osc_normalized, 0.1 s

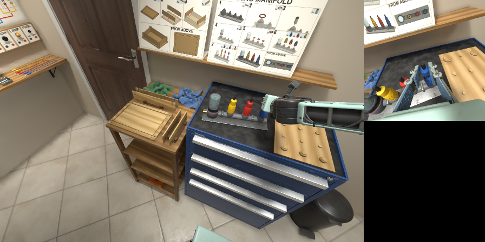R 663 28 154, 85 4 -52, 4 -100 0, 25. Base. Camera -6 167 608, 63 28 -72, 40 -92 0

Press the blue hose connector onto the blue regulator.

[0.001, -0.003, -0.016, 0.000, 0.000, 0.000, 0.82, 0.000, 0.000, 0.000]
